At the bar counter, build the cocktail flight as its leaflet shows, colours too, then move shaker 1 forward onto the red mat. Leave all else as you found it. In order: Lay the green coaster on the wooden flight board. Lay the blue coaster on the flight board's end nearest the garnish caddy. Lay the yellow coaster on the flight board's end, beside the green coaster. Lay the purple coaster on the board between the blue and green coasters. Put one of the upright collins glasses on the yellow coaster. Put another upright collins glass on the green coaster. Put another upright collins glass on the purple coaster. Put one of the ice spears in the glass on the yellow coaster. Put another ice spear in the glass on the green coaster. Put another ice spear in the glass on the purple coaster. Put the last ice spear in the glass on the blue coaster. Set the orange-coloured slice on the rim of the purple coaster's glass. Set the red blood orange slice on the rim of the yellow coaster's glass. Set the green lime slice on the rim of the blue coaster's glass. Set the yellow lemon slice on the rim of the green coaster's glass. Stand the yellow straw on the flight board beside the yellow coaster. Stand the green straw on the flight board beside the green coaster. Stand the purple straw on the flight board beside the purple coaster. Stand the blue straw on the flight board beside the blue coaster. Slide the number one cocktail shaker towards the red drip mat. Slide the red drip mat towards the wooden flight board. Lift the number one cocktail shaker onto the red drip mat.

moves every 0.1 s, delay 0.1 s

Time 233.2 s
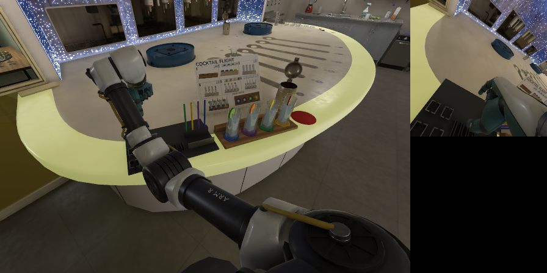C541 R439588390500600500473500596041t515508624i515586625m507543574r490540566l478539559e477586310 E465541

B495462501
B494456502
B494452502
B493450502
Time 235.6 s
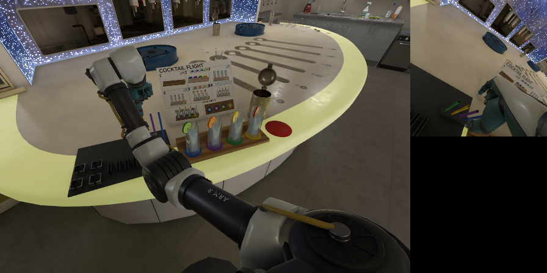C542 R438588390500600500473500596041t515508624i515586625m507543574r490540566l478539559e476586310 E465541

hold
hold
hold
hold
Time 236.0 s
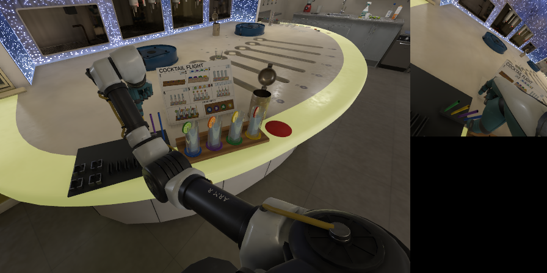C542 R438588390500600500473500596041t515508624i515586625m507543574r490540566l478539559e476586310 E465541

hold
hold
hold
R498510498t500504500i500495500
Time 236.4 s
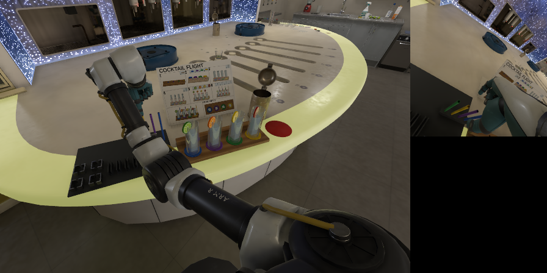C542 R438588390500600500473500596041t515508624i515586625m507543574r490540566l478539559e476586310 E465541

R496522497t500511500i500488500
R496530497t500511500i500488500
R498526497t500510500i500488500
R499516498t500509500i500495500
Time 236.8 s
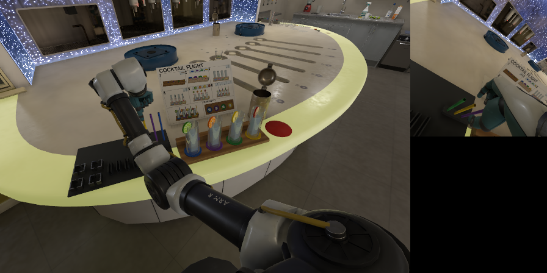C542 R437597390500600500473500596025t515518625i515574625m507543574r490540566l478539559e477590308 E465541

Rt500508500i500495500
Rt500503500i500496500
R500498498
Rt500506499i501493499m500500499r500501499l501500499
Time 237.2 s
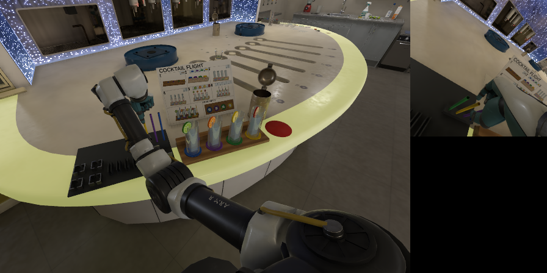C542 R437600390500600500473500596014t515526625i515568625m507543574r490540566l478539559e478592307 E465541

Rt500505500i501495500m500500501r500501500l501500500
Rt500504500i500496500
Rt500503500i500497500r500500501l500500501
Rt500504500i500495500
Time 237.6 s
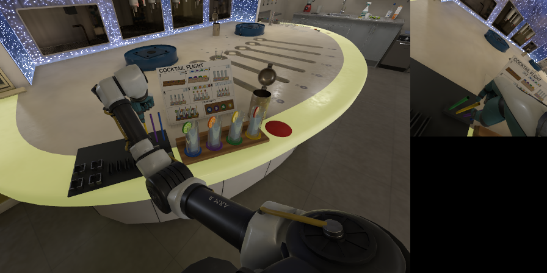C542 R437600389500600500473500596007t515531624i515562625m507543574r490540566l479539559e478592307 E465541

Rt500504500
Rt500504500i501496500
Rt500505500i501495500
hold
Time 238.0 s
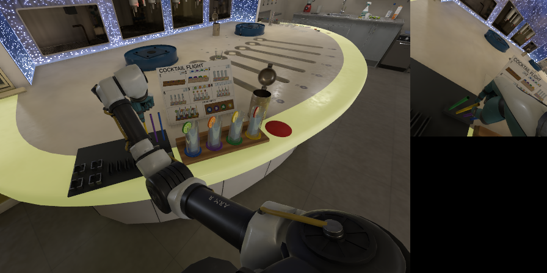C542 R437600389500600500473500596000t515535624i516557626m507543575r490540566l479539560e478592307 E465541

Rt500501499i500498499
Rt501506498i501495498m500500498r500500498l500500499
Rt501509497i501492497m500500497r500500497l501500497
Rm500500497r500500497
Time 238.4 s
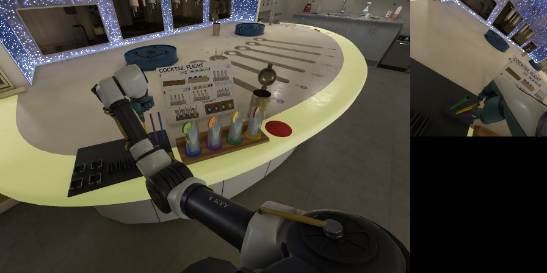C542 R437600389500600500473500596000t515536624i516556625m507543573r490540565l479539559e478592307 E465541

Ri501492497m500500497r500500497l501500497
Rm500500497r500500497
Rm500500497r500500497l500500498
Rm500500497r500500497l500500498
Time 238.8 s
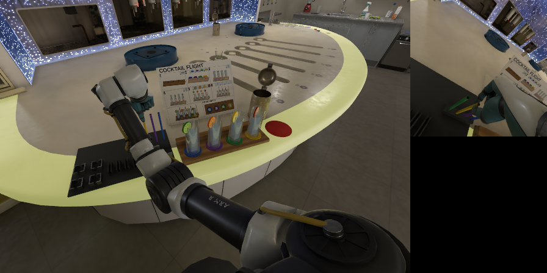C542 R437600389500600500473500596000t515537624i516555625m507543569r490540561l479539556e478592307 E465541

hold
R500496498m500500497r500501497l500501498
R500487498
R500476498m500500497l500501498
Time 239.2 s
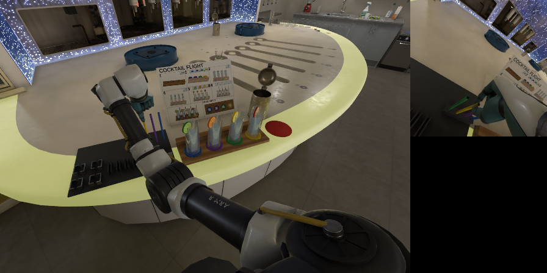C542 R437599389500600500473500596000t515537624i516555625m507544566r491540558l479540553e478592307 E465541

R499469499t501509497m500501498r499501499
R499469499
R501476504500501499500
R505484510501502498500t501508498m500501499r500501499l500501499
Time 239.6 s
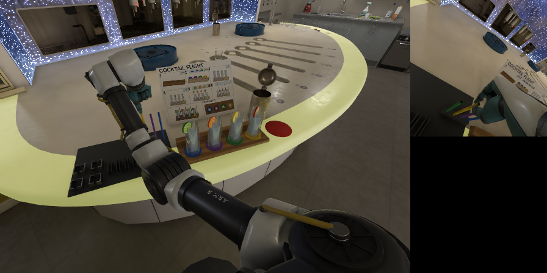C542 R437588390500600500473500596000t515537624i516555625m507544564r490541557l478541552e476586309 E465541

R513491522502505497500
R522493532503507497500
R532494537504509496500
R541494536505509496500
